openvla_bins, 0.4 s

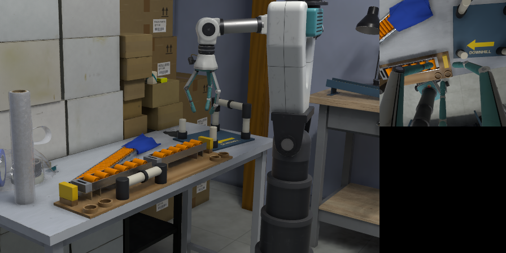R 52 -62 1880, -4 97 24, 98 -1 21, 60, tips 0 -36 200, 32 18 199, -32 18 200. Base. Camera 1307, 2 -97 -24

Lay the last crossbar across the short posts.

97 153 63 126 164 136 88 128 128 128 128 128 128 128 128 128 128 128 128
